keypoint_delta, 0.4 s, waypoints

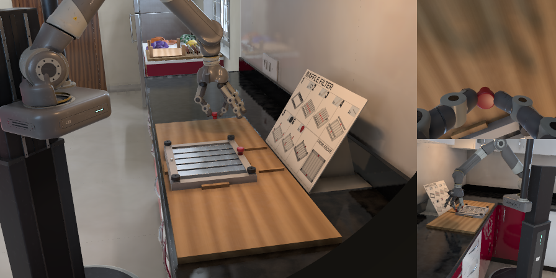R 10 469 1514, 5 100 0, 96 -4 -28, 17, tips 0 -22 175, 30 101 174, 0 18 178, -30 98 176. Base. Camera 586, -1 36 93, 100 3 0

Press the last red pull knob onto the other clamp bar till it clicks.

R430500357511499493483501500t500511496i500500500m500483493r500500500
